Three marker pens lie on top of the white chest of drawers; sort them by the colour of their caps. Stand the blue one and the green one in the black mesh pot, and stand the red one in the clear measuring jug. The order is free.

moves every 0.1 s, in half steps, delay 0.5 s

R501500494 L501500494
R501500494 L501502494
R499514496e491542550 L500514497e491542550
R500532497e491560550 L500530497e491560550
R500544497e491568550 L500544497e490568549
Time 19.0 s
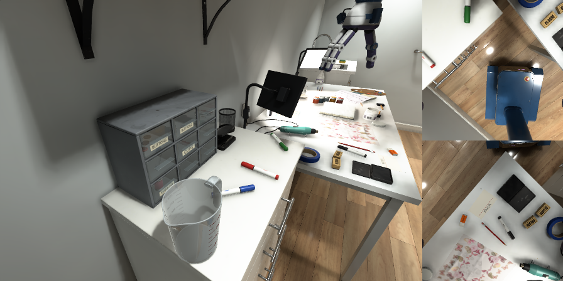C530 R709523419500600500402500482126t500425646i512574647m488574647e725451334 L599524398500600500598500518126t500575645i512426647m488426647e614451314

R500550497e491568550 L500550497e491568550
R501544494e490566549 L501542494e492566547
R501542494e492566547 L501542494e492566547
R501534494e492564547 L501536494e492564547
R502534496e492564547 L501536494e492564547
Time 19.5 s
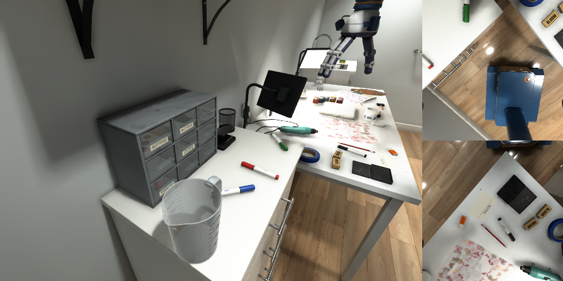C530 R709530418500600500402500482126t500425646i512574647m488574647e725457334 L599530398500600500598500518126t500575645i512426647m488426647e614457314

R500536497e492564547 L502534496e492564545
R499530496e491564546 L502528496e492564545
R501512494e492550545 L500512497e492550545
R501500494
hold
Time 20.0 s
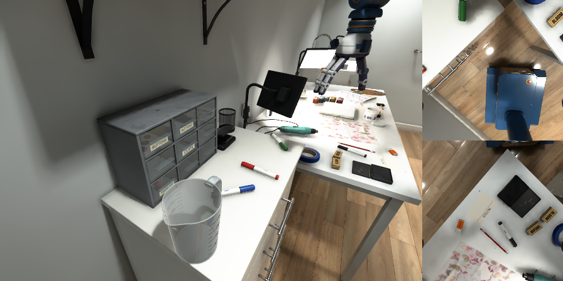C530 R709541418500600500402500482126t500425646i512574647m488574647e725468335 L599542398500600500598500518126t500575645i512426647m488426647e614468314

hold
hold
hold
hold
L501498494
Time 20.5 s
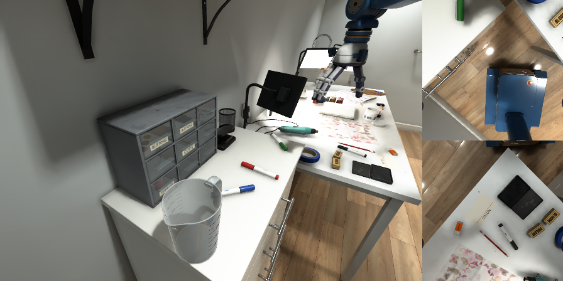C530 R709545418500600500402500482126t500425646i512574647m488574647e725474334 L599546398500600500598500518126t500575645i512426647m488426647e614474314

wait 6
L499500496500510500500t500497500i500504500m500504500
L498502497502522499500t500488500i500512500m500512500
L496510501502538499500t500488500i500512500m500512500
L492518503500550497500t500489500i500511500m500511500
L487524506500558497500t500493500i500511500m500511500
L482528510500562497500t500494500i500511500m500511500
L481534511500564497500t500495500i500511500m500511500
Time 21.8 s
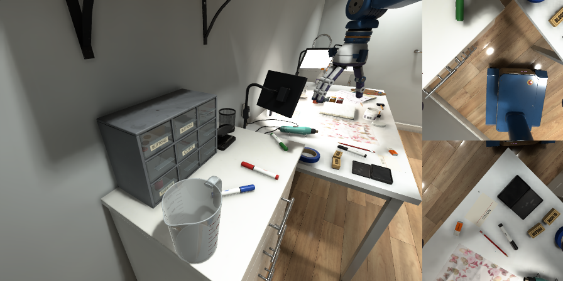C530 R709546418500600500402500482126t500425646i512574647m488574647e725473335 L599546398500600499599500516126t500575646i512427647m488427647e614474314

L482534510502564499500t500494500i500511500m500511500
L482536510502564499500t500493499i500511495m500511495
L482538513500562497500t500492499i500511491m500511491
L480540514500562497500t500491500i500513485m500513485
L479540512500562497500t500491497i500512488m500512488
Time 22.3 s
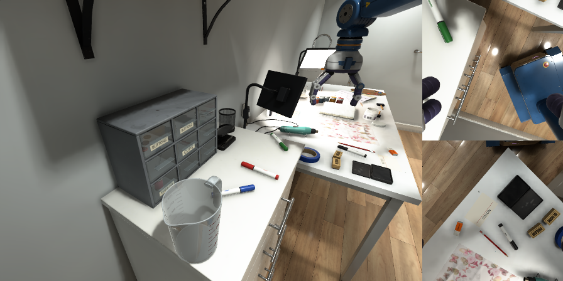C530 R709546418500600500402500482126t500425646i512574647m488574647e725473335 L595552401503600499593497463095t500558646i512447647m488447647e609476319

L479540512502562499500t500491494i500511492m500511492
L479540512503564498500t500491490i500510497m500510497
L482540513502562496500t500488486i500506499m500506499
L480540514500564497500t500489489i500504499m500504499
L479540512502562499500t500491494
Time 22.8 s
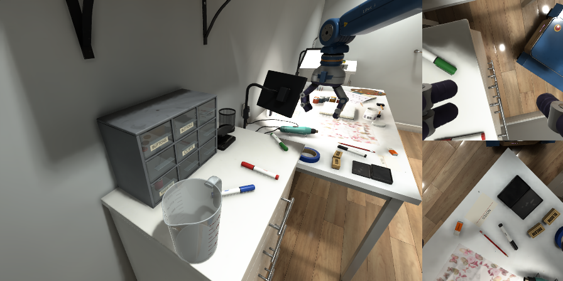C530 R709546418500600500402500482126t500425646i512574647m488574647e725473334 L591562405504600498560495420069t500549645i512463639m488463639e605481325

L479542512502564499500t500494498i500501500m500501500
L479542512502562499500t500495500
L481542511500562497500t500504503i500502500m500502500
L481542511500564497500t500497500i500501500m500501500
L481540511500564497500
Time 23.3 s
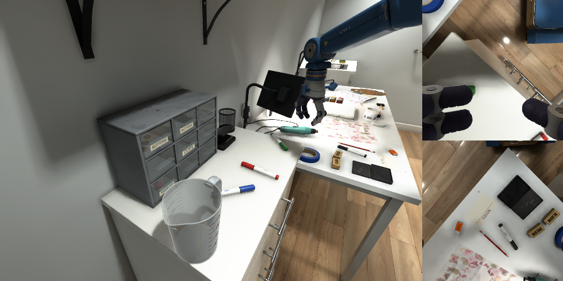C530 R709546418500600500402500482126t500425646i512574647m488574647e725473334 L584575410505600495498495400038t500531630i512476631m488476631e599490334

L482540510502564499500
L484540509503564498500
L485536506503562498500
L486534505500560497500
L490528502500554497500
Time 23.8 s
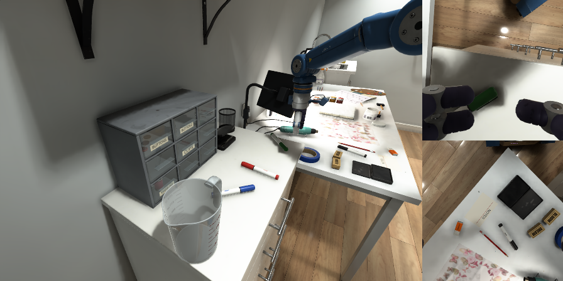C530 R709546418500600500402500482126t500425646i512574647m488574647e725473334 L579587415504600492442496419033t500527631i512477631m488477631e596500342

L493522500502544499500
L498510497501530502500
L500504493501518502500
L500500493500508500500
hold
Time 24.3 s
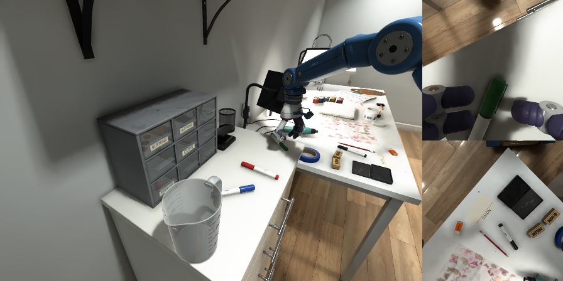C530 R709546418500600500402500482126t500425646i512574647m488574647e725473334 L574598418503600491406499465030t500524630i512477631m488477631e595508347

hold
hold
hold
hold
L501496492
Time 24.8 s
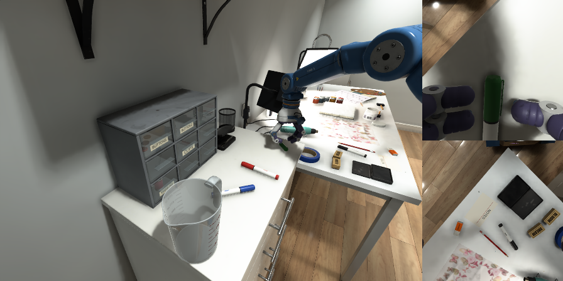C530 R709546418500600500402500482126t500425646i512574647m488574647e725473335 L574600419501600491401500485030t500524630i512477631m488477631e595510348

L500496490
hold
hold
hold
L501498494
L502502499
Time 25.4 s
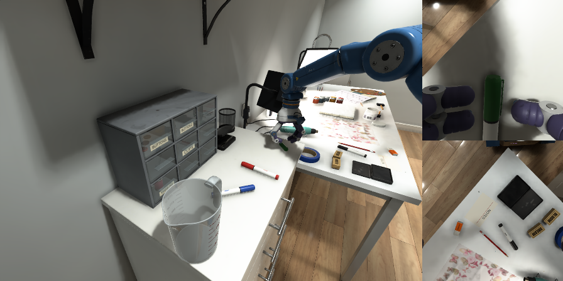C530 R709546419500600500402500482126t500425646i512574647m488574647e725473335 L574600419501600491401500485030t500524630i512477631m488477631e595509348

L503504500
L502506499
L500506497
L501506494
L501508492
L501508492
L500508493
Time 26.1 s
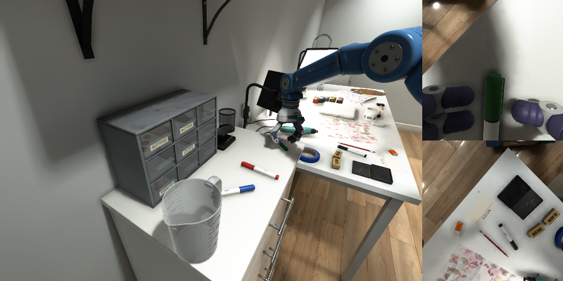C530 R709546418500600500402500482126t500425646i512574647m488574647e725473335 L574601420501600491401500485030t500524630i512477631m488477631e595511348

L500508493
L500508493
L500508493
L501508492
L501508492
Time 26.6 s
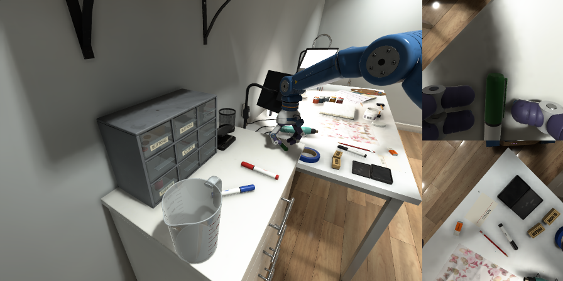C530 R709546418500600500402500482126t500425646i512574647m488574647e725473335 L574604420501600491401500485030t500524630i512477631m488477631e595513349

L500508493
L501508494
L501508494
L501508492
L501508492
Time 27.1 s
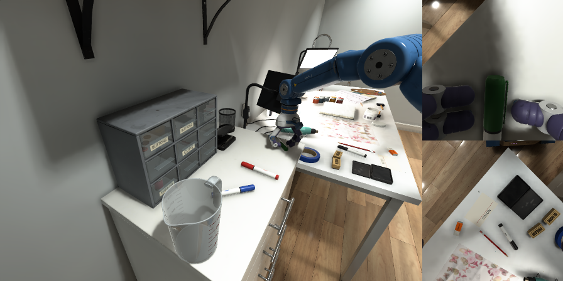C530 R709546418500600500402500482126t500425646i512574647m488574647e725473335 L574607420501600491401500485030t500524630i512477631m488477631e595514350

R501500494 L500496493m500499501
Lm500498502
hold
hold
hold
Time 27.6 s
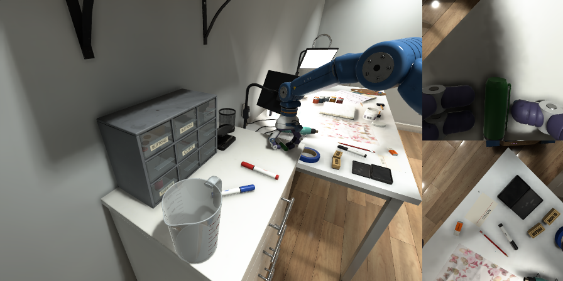C530 R709546418500600500402500482126t500425646i512574647m488574647e725473335 L574609420501600491401500485029t500524629i512477631m488478629e595515351

hold
L500500490t500495500i500505500m500505500
hold
Li500505500m500505500
Lt500497500i500505500m500505500
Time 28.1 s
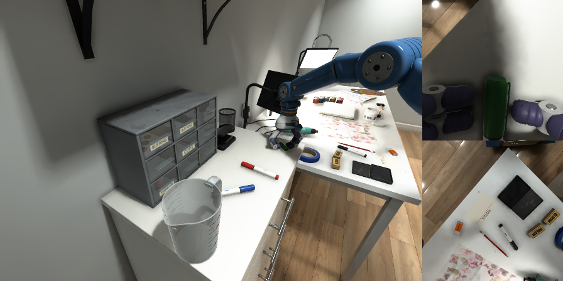C530 R709546418500600500402500482126t500425646i512574647m488574647e725473334 L574609421501600491401500485029t500524629i512477631m488477631e595515350

Lt500498500i500505500m500505500
Lt500498500i500505500m500505500
Lt500501499i500500499m500500501
Lt500499498i500501498m500501499
Lt500498498
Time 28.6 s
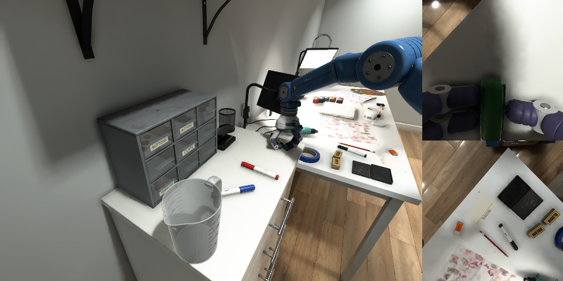C530 R709546418500600500402500482126t500425646i512574647m488574647e725473334 L574609420501600491401500485020t500519630i512483631m488482630e595515350

Lt500496498i500503499m500502499
Lt500497499
hold
hold
hold
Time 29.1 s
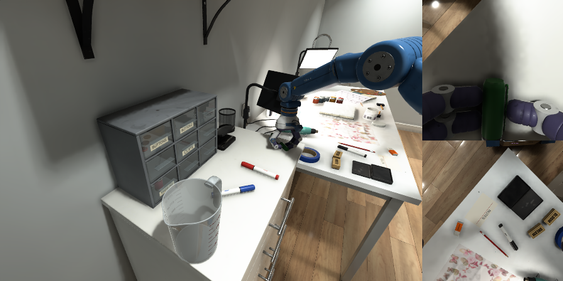C530 R709546418500600500402500482126t500425646i512574647m488574647e725473334 L574609420501600491401500485018t500519629i512484630m488484630e595515350

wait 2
L498492494
L497486495
L488476501500502503500
L479464505500506507500
L468454513502518523500
L458448520501530540500
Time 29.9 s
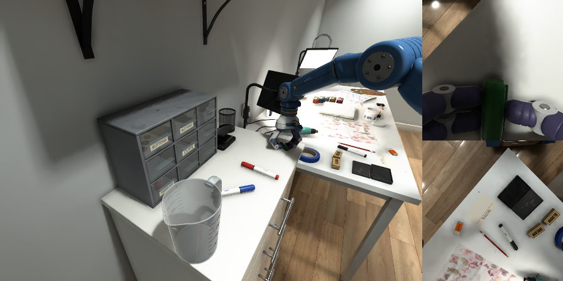C530 R709546418500600500402500482126t500425646i512574647m488574647e725473334 L574609420501600491401500485017t500519629i512485630m488485630e595515350

L456448524500536549500
L452446526501540550500
L451450527500542552500
R499498496 L451452527498544553500
L449452528498544553500
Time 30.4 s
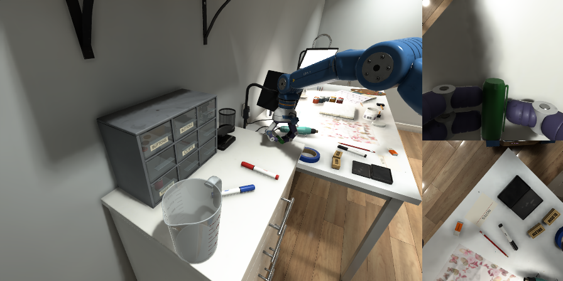C530 R709546418500600500402500482126t500425646i512574647m488574647e725473334 L567599426489599493401488494017t500519629i512485630m488484630e597515351

L449450528495544552500
L449450531492544552500
L449450531492546552500
L447450530491546550500
L447448530490544551500
